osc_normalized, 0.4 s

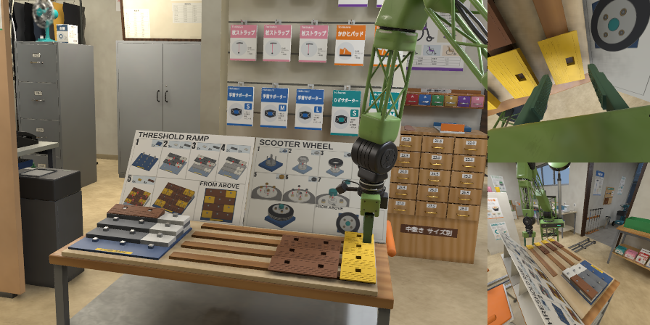R 642 -228 39, 10 -18 -98, 46 -86 20, 66. Base. Camera 48 969 478, 65 -74 -19, -75 -67 3

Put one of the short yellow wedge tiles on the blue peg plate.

[0.000, -0.002, -0.060, 0.000, 0.000, 0.000, -0.26, 0.000, 0.000, 0.000]
